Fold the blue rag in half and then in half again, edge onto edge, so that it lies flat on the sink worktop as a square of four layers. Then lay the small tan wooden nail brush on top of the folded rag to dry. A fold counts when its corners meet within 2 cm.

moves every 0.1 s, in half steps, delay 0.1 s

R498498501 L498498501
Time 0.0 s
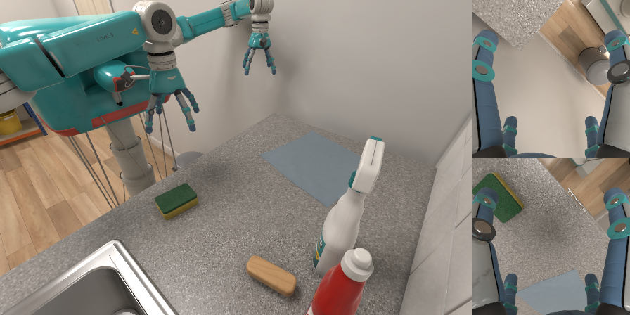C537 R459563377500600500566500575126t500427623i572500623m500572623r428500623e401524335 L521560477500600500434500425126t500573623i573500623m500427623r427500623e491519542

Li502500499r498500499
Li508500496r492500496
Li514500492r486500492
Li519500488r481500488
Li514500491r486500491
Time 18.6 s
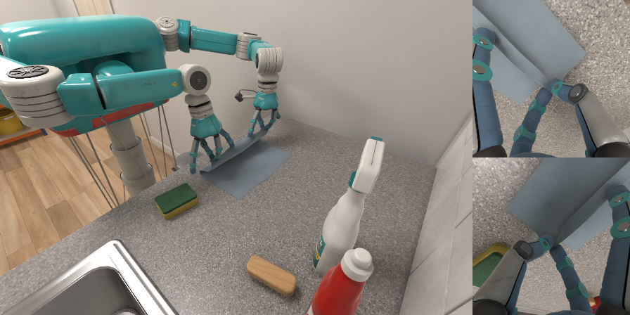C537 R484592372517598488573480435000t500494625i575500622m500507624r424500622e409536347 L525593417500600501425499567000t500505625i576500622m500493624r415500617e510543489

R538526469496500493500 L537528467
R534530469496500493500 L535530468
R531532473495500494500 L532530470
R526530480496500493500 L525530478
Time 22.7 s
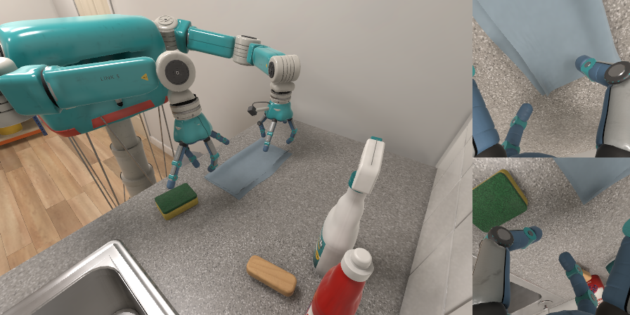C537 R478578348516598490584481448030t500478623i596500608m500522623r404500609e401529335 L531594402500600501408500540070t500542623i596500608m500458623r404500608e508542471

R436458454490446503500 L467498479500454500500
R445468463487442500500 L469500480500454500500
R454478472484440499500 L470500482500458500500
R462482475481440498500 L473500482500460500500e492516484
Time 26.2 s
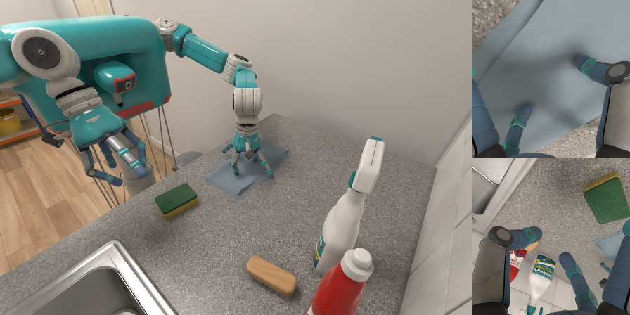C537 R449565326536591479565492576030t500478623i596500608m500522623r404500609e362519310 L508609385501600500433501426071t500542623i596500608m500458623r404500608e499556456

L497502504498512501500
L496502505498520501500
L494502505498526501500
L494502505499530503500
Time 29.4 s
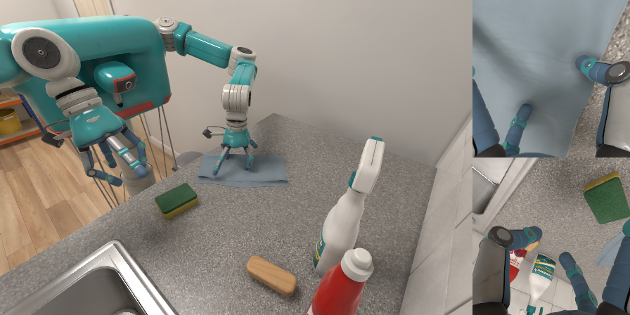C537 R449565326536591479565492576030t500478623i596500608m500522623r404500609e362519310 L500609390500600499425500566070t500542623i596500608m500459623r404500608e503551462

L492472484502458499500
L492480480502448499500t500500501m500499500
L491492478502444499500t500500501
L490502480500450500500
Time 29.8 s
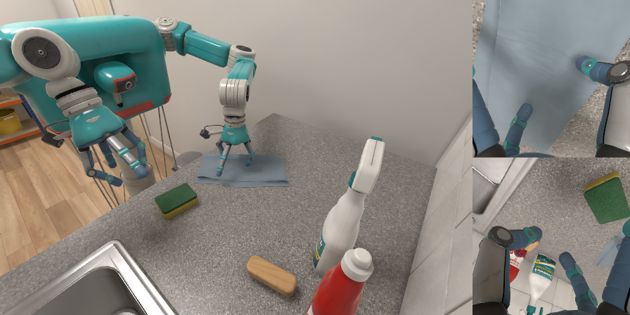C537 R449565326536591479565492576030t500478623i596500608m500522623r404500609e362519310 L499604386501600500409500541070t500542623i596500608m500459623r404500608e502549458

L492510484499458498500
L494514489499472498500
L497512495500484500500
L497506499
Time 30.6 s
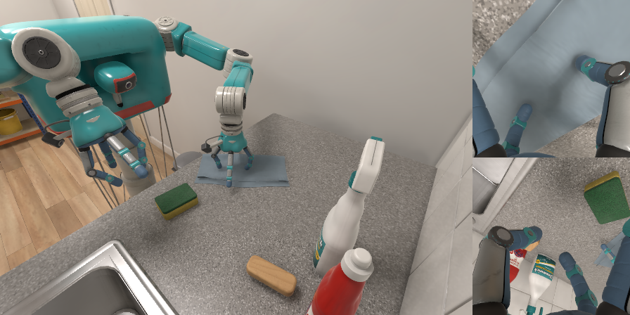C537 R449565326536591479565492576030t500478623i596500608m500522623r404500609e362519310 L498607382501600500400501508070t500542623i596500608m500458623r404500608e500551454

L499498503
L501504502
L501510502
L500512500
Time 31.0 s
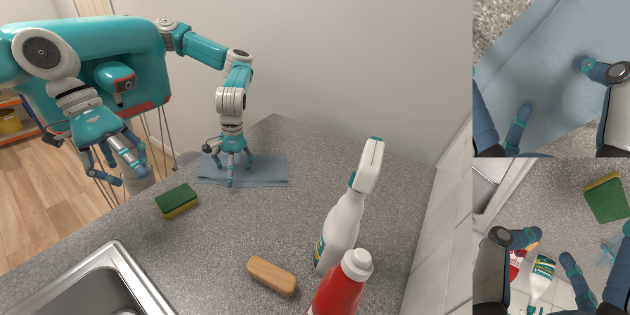C537 R449565326536591479565492576030t500478623i596500608m500522623r404500609e362519310 L498608382502600500400502508070t500542623i596500608m500458623r404500608e500551454

L498510501
L498510501
hold
L499508503
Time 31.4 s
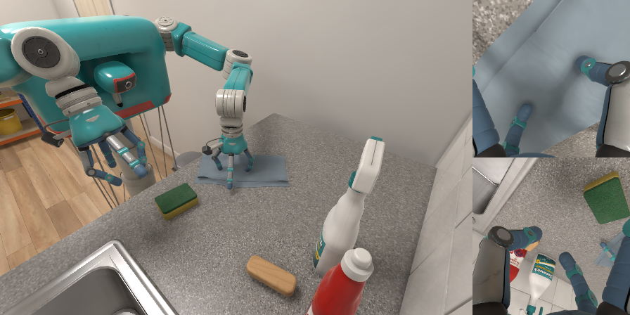C537 R449565326536591479565492576030t500478623i596500608m500522623r404500609e362519310 L498609382502600500400502508070t500541623i596500608m500458623r404500608e499552454

L499506503
hold
Lm500500501
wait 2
L497506504500502500500
L497504508500508500500
L497504513500516500500t500501500m500501500
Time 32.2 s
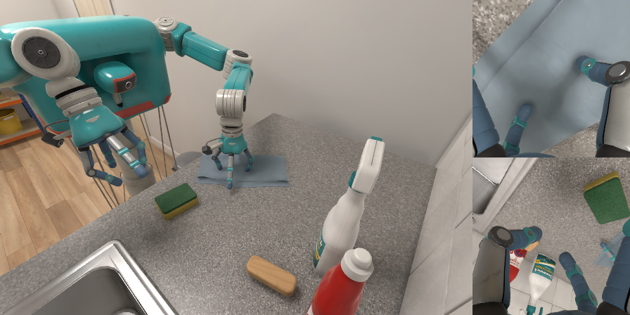C537 R449565326536591479565492576030t500478623i596500608m500522623r404500609e362519310 L498609382502600500400502509070t500541623i596500608m500458623r404500608e499552454

L497506515500522500500
L495506521500524500500m500501500
L494506523502528499500
L494504523502530499500
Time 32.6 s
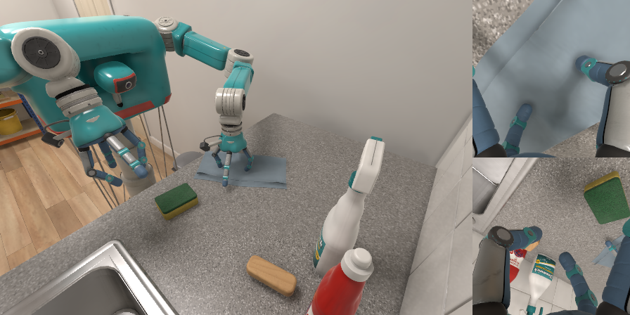C537 R449565326536591479565492576030t500478623i596500608m500522623r404500609e362519310 L498609384502600499403502523070t500542623i596500608m500458623r404500608e501552457

L495504521500530500500
L495506521500530500500
L494504523502530499500
L494504523502528499500m500501500
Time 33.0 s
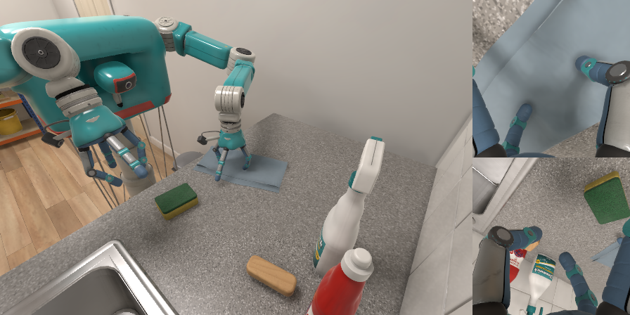C537 R449565326536591479565492576030t500478623i596500608m500522623r404500609e362519310 L497609389502600499411502546070t500541623i596500608m500458623r404500608e503551461

L495504521500526500500
L496504518500524500500
L497506515500520500500
L497506513502512499500
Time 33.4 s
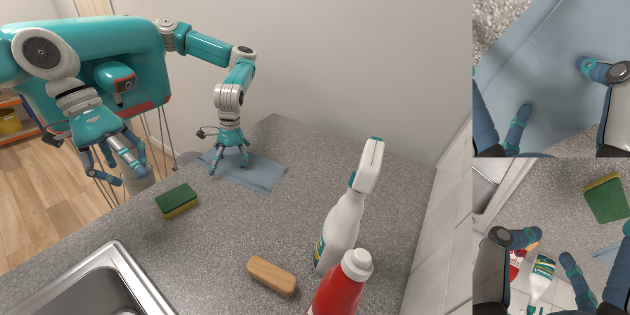C537 R449565326536591479565492576030t500478623i596500608m500522623r404500609e362519310 L496609392501600499420502560070t500541623i596500608m500458623r404500608e504551464

L497506508502506499500
Lt500502501m500502500
hold
hold
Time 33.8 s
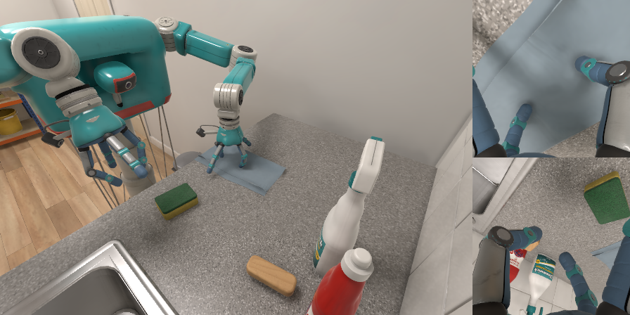C537 R449565326536591479565492576030t500478623i596500608m500522623r404500609e362519310 L496609393501600499424501564069t500541623i596500608m500458623r404500608e505550464

L497492504
L494486505
L487480505499498498500m500500501
L478478505t500499500m500499500
L473482505500498500500
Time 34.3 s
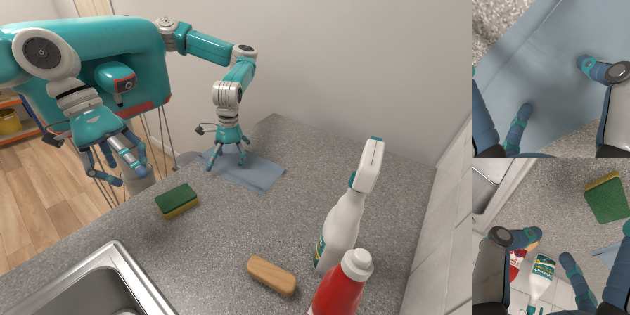C537 R449565326536591479565492576030t500478623i596500608m500522623r404500609e362519310 L494607393501600499423501564070t500543624i596500608m500459623r404500608e505550465

L470490507500496500500
L467496506500496500500
L467500506500496500500
L469504505
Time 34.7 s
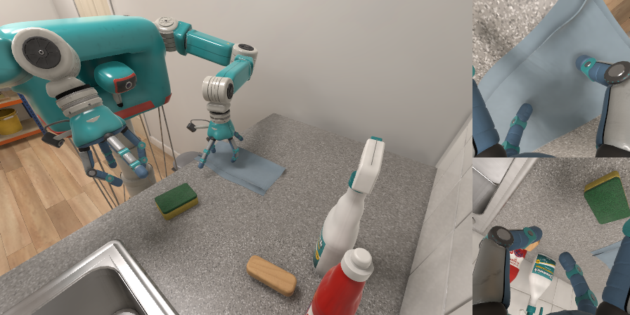C537 R449565326536591479565492576030t500478623i596500608m500522623r404500609e362519310 L488605394502600499422502562070t500542624i596500608m500459623r404500608e505549464

L471510501500498500500
L476514497
L479516490
L482510487
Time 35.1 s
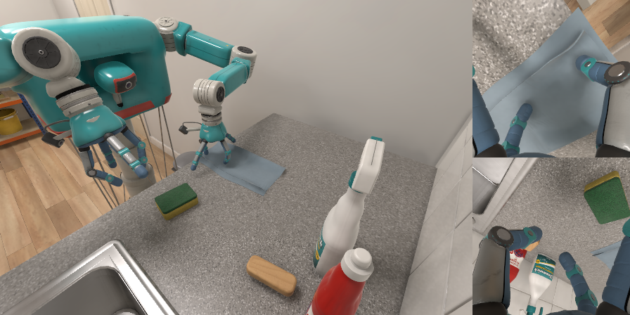C537 R449565326536591479565492576030t500478623i596500608m500522623r404500609e362519310 L482608394502600499421502561070t500542624i596500608m500459623r404500608e504551463

L483502484
L486500487
L488500490t500500499
hold
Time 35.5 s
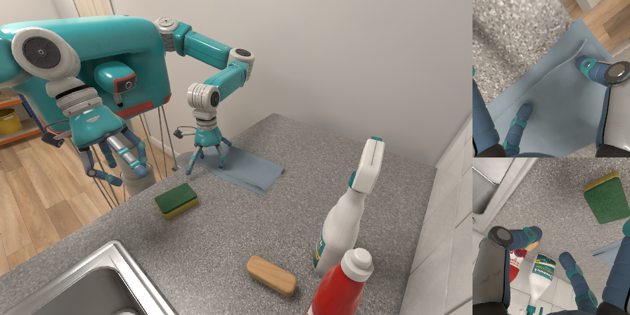C537 R449565326536591479565492576030t500478623i596500608m500522623r404500609e362519310 L479609391501600500421501561070t500541623i596500608m500459623r404500608e502552459

hold
hold
L498494501
L498490501t500501501
L499492498
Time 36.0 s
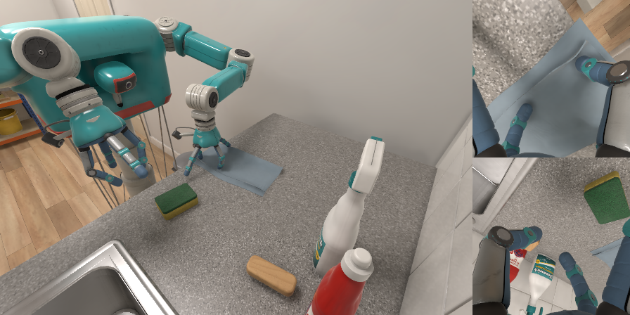C537 R449565326536591479565492576030t500478623i596500608m500522623r404500609e362519310 L478609391502600500421502561070t500541623i596500608m500459623r404500608e502552458

L496494497
L493496495t500499500
L491498491
L491498491
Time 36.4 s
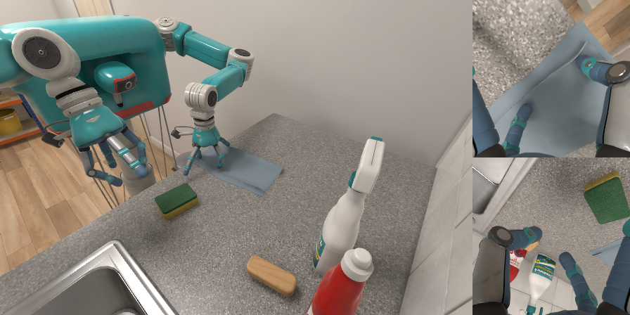C537 R449565326536591479565492576030t500478623i596500608m500522623r404500609e362519310 L478608390502600499421502561070t500542623i596500608m500459623r404500608e501552457

L492498493
L493498495
hold
L497498499
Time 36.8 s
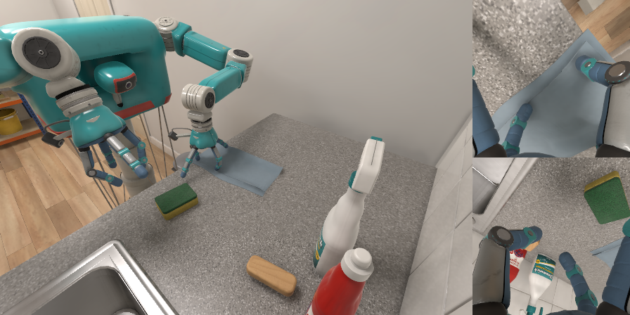C537 R449565326536591479565492576030t500478623i596500608m500522623r404500609e362519310 L476609388502600500421502561070t500542623i596500608m500459623r404500608e500552455

hold
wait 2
L498502501
L498506501
L498506501
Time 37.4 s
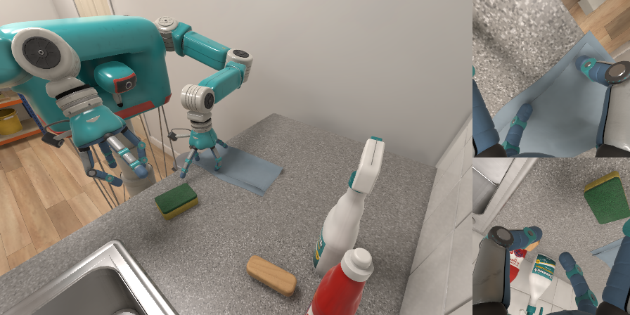C537 R449565326536591479565492576030t500478623i596500608m500522623r404500609e362519310 L476609387502600499421502561070t500542623i596500608m500459623r404500608e500552455

L498506501
hold
L498504501
L498502501
hold
L497502504t500501500
L496504505
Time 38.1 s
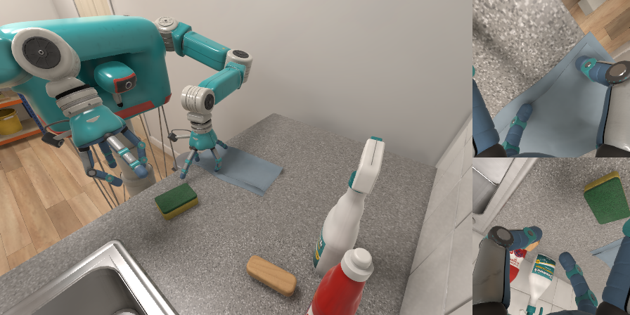C537 R449565326536591479565492576030t500478623i596500608m500522623r404500609e362519310 L476609387502600500421501561070t500541623i596500608m500458623r404500608e500552455

L493504508
L491502509
L493504508500500500500t500502501
L493504508
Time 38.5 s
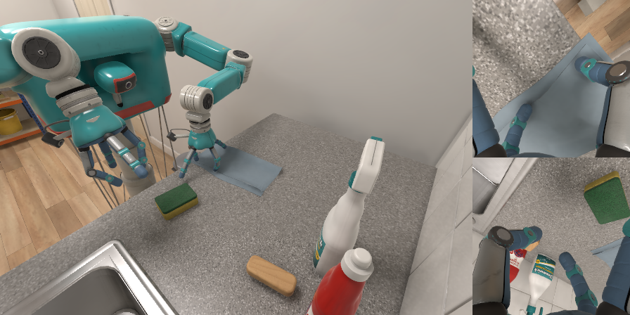C537 R449565326536591479565492576030t500478623i596500608m500522623r404500609e362519310 L475609388502600499421502561069t500541623i596500608m500458623r404500608e500553456

hold
Lt500503501
hold
Lt500504501
L498496501t500497500m500504500
L497488504499500498500t500490500m500512500
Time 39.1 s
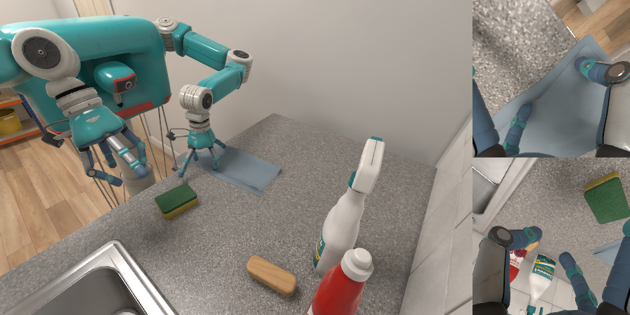C537 R449565326536591479565492576030t500478623i596500608m500522623r404500609e362519310 L474609389501600499421501561069t500540623i596500608m500458623r404500608e500553456

L496478509495500496500t500489500m500512500
L490466519489498488500t500495499i500500501m500507499r501500501
L485462528485498481500t500491497i498500502m500514496r503500503
L480468535483498475500t500498500i500500501m500502500r500500501
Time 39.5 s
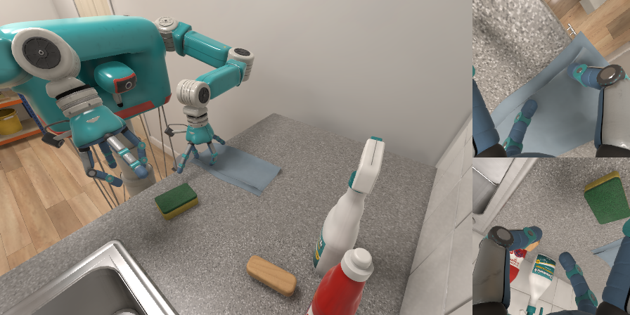C537 R449565326536591479565492576030t500478623i596500608m500522623r404500609e362519310 L473605390505600496421507560049t500531623i596500608m500468623r404500608e502551458

L477476539481498472500t500495499i498500502m500506499r502500501
L475484540479498473500t500503502i501500499m500496502r499500499
L475490540479496473500r498500498
L475502540478496471500t500503501r497500497
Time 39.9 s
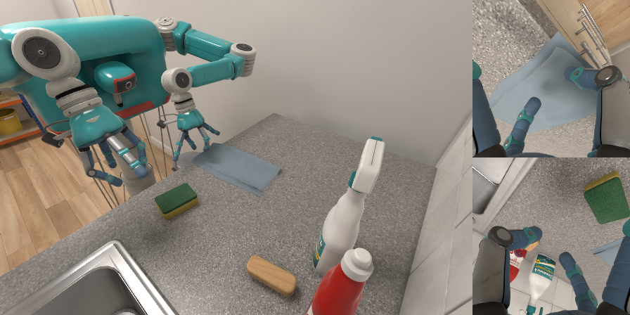C537 R449565326536591479565492576030t500478623i596500608m500522623r404500609e362519310 L469600398525595482424531557040t500527622i595500609m500474622r407500611e504548461

L476514537479498473500r497500497e493510490
L487534523486500482500r497500497e494506489
L502550504494500492500r498500498e496512497
L517542489e499516507
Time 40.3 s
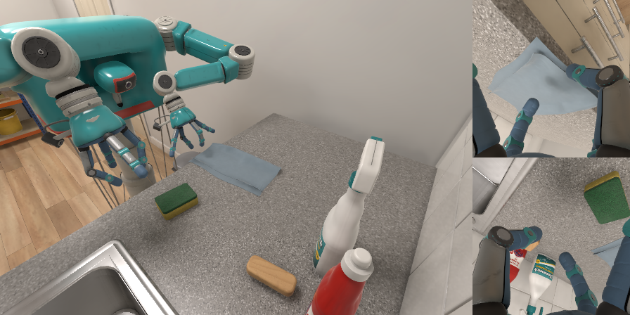C537 R449565326536591479565492576030t500478623i596500608m500522623r404500609e362519310 L466604405542585470431552550046t500530623i596500608m500471623r407500611e503550460

L525524483e501508511
L523510484r498500498e505498509
L516504487
Lr498500498
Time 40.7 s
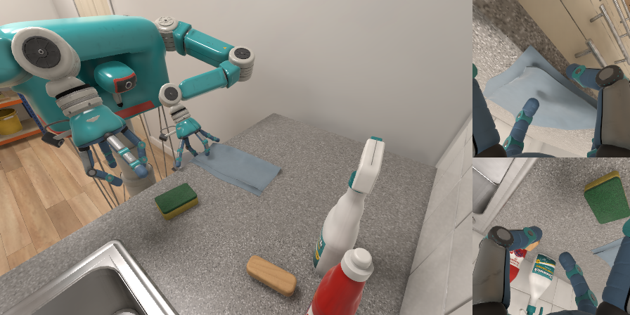C537 R449565326536591479565492576030t500478623i596500608m500522623r404500609e362519310 L471611401543585469431553550046t500530623i596500608m500471623r408500612e503552461

L502496499r498500498
Lr498500498
Lr498500498
hold
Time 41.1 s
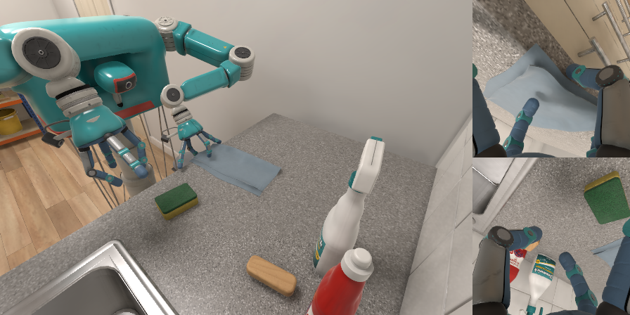C537 R449565326536591479565492576030t500478623i596500608m500522623r404500609e362519310 L472611401543585469431553550046t500530623i596500608m500471623r409500613e503551461

hold
Lr496500497
hold
L498494501t500495500m500505500r494500495
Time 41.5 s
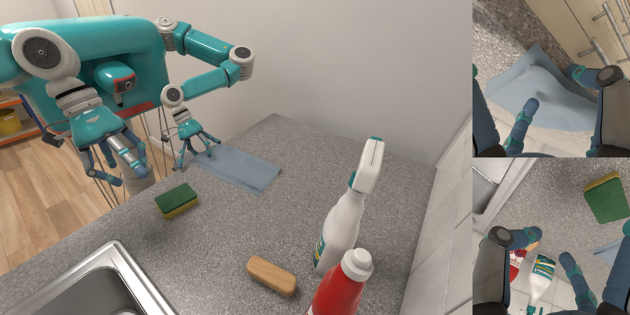C537 R449565326536591479565492576030t500478623i596500608m500522623r404500609e362519310 L472611401543585469431553550046t500530623i596500608m500471623r408500613e503551461

L499484498
L499478498t500495500m500505500r497500497
L498478501501498502500t500495500m500505500
L496484502502498504500t500495500m500505500
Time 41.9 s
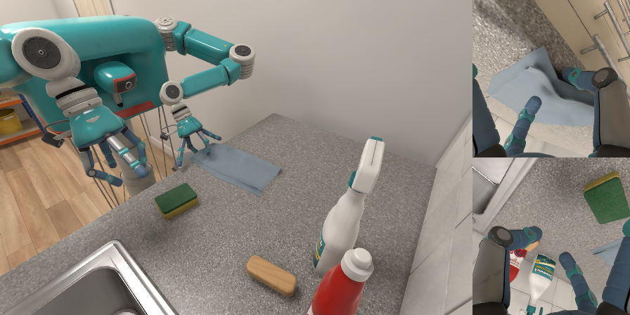C537 R449565326536591479565492576030t500478623i596500608m500522623r404500609e362519310 L471608400543585470431552549035t500524623i596500608m500476623r405500610e503549461

L498488501t500495500m500505500
L498490501501500502500t500495500m500505500
L498494501502500504500t500495500m500505500
L500496500t500495500m500505500
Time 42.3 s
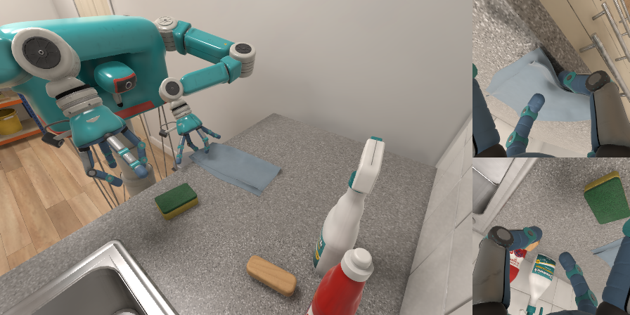C537 R449565326536591479565492576030t500478623i596500608m500522623r404500609e362519310 L471606400541586470429551549024t500518623i596500608m500481623r407500611e504548461

L504498500504500503500t500495500m500506500
L505498497t500495500m500506500
L503498496501500502500t500495500m500506500
L502498499502500504500t500495500m500506500
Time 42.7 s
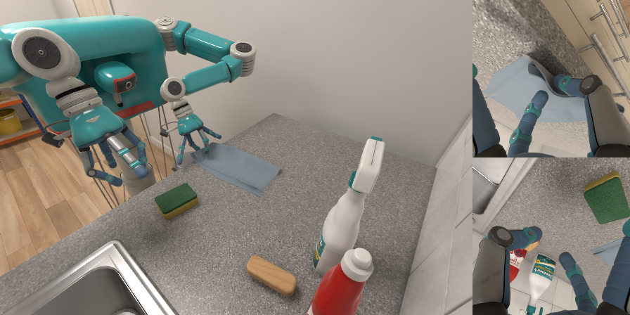C537 R449565326536591479565492576030t500478623i596500608m500522623r404500609e362519310 L472606400540587472428548550012t500512623i596500608m500487624r407500611e504548461

L499500503t500495500m500506500
L496502505501500502500t500495500m500506500
L493502504502502504500t500495500m500507500
L495500503t500494499m500508501
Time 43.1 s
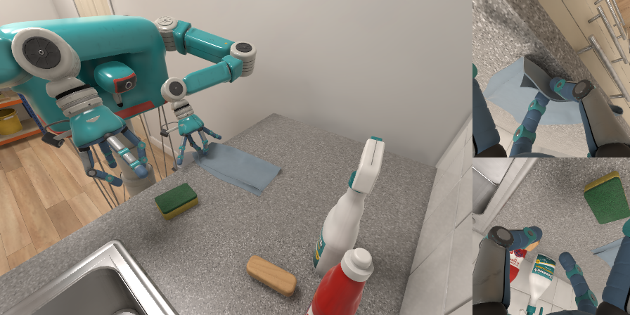C537 R449565326536591479565492576030t500478623i596500608m500522623r404500609e362519310 L472607400537589473427546551001t500507624i596500608m500492625r407500611e504548462

L496500505502500504500t500493499m500510500
Lt500493498
L496498502t500491495i499500501m500516493r498500498
Lt500485491i496500504m500523488r501500501
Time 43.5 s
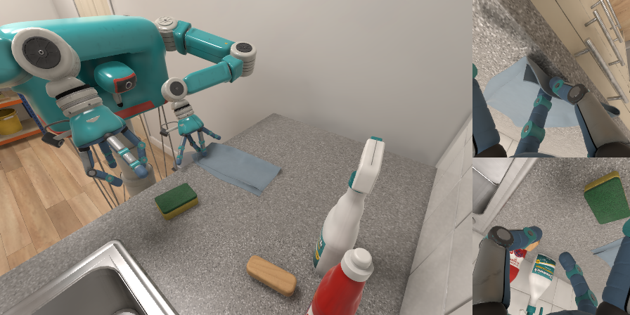C537 R449565326536591479565492576030t500478623i596500608m500522623r404500609e362519310 L471607401536590474427544552000t500507626i596500608m500493628r407500611e504548462

Lt500482489i495500504m500527485r504500503
Li495500504r505500504
Li495500504r505500504
L500492500i495500504r505500504
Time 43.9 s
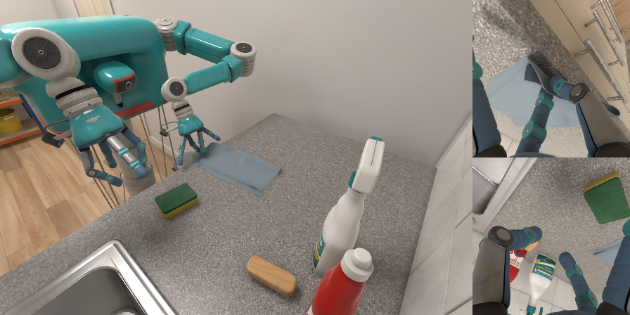C537 R449565326536591479565492576030t500478623i596500608m500522623r404500609e362519310 L471607400536590474427544552000t500508626i591500613m500495627r411500614e504548462

L502480499502500499500i494500504
L507466496503502501500i494500504
L512456492i494500504
L520448487504504503500i494500503
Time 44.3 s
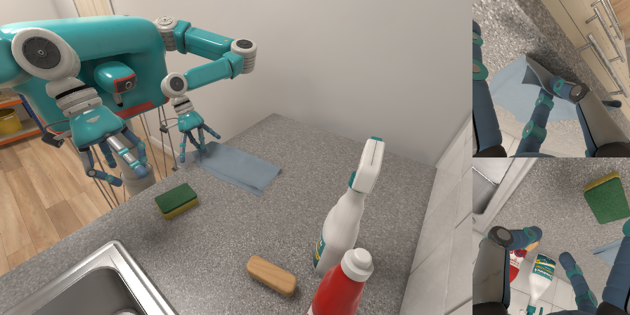C537 R449565326536591479565492576030t500478623i596500608m500522623r404500609e362519310 L472602400535590475427543553000t500508626i585500617m500495627r415500617e505545462

L528444481505506502500
L535446475506506503500i497500502
L542450472507508505500i496500502
L546456467507508505500
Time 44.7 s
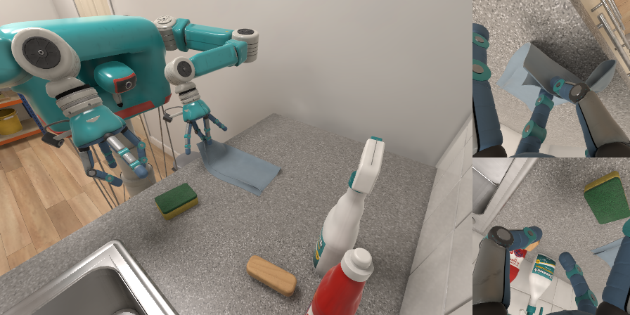C537 R449565326536591479565492576030t500478623i596500608m500522623r404500609e362519310 L479591395531592477428539557000t500508626i580500620m500495627r415500617e506537463

L550464465509510504500i498500501
L552472462509510504500i498500500
L554480461508510507500
L552490462508510507500i499500500
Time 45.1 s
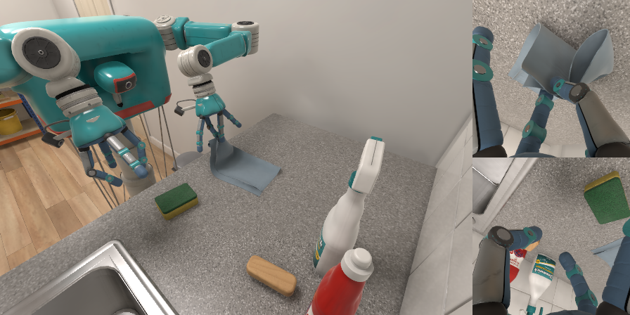C537 R449565326536591479565492576030t500478623i596500608m500522623r404500609e362519310 L490585387526595481431532565000t500508626i576500622m500495627r415500617e507531462

L550496463507510505500
L544500468507510505500
L535502475505508504500
L521502485504506503500
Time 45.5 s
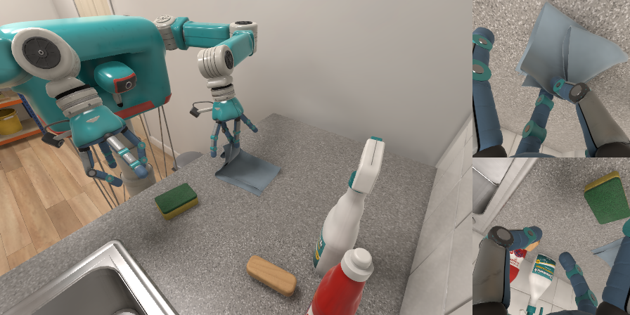C537 R449565326536591479565492576030t500478623i596500608m500522623r404500609e362519310 L501584380520597485434524571000t500508626i576500621m500495627r415500617e505530458

L509500495
hold
hold
hold
